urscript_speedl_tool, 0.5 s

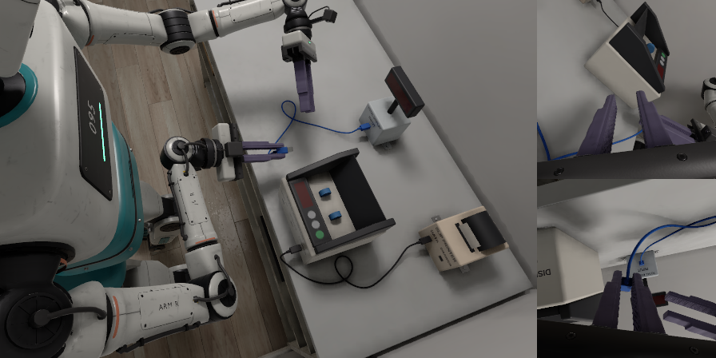R 71 704 394, 88 38 27, -15 -32 94, 15. L 140 642 489, 17 48 -86, -44 -74 -50, 30. Base. Camera 797, 6 91 41, 100 -6 0

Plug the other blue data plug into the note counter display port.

speedl(in_tool([0.061, -0.108, -0.091, 0.01, 0.40, -0.50]), a=5) # right
rq_move(255) # right
speedl(in_tool([0.000, 0.000, 0.000, 0.00, 0.00, 0.00]), a=5) # left
rq_move(196) # left
set_base([0.000, 0.000, 0.000])
